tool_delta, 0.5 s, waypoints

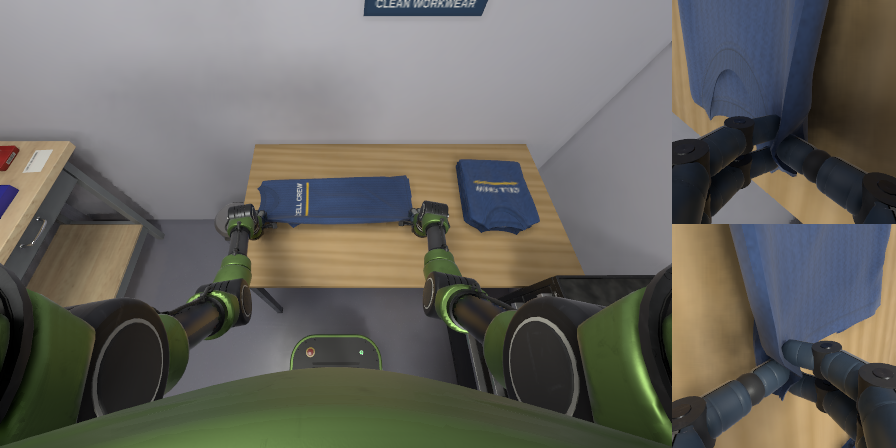R 316 954 531, 0 73 68, 0 -68 73, 0, tips 0 -5 141, 12 7 144, -12 8 145. L -301 955 522, 0 73 68, 0 68 -73, 0, tips 0 4 140, 12 -9 146, -12 -9 145. Base. Head 0 62. Camera 1003, 0 88 47, 100 0 0

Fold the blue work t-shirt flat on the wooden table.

R500484497501500500500t500522485i500480490m500479489 L500516497497500500500t500479486i500521488m500521489 B499500500 E500500
